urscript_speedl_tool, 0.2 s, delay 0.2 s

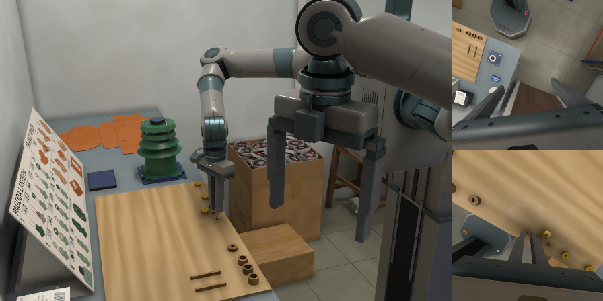R -44 716 1294, 0 100 0, -65 0 76, 17. L 121 332 576, 0 100 0, 75 0 -66, 128. Base. Camera 770, -1 38 93, 100 2 0

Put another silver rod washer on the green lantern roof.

speedl(in_tool([0.001, -0.001, 0.061, 0.02, -0.02, 0.00]), a=5) # right
rq_move(221) # right
speedl(in_tool([0.000, 0.000, 0.000, 0.00, 0.00, 0.00]), a=5) # left
rq_move(0) # left
set_base([0.000, 0.000, 0.00])
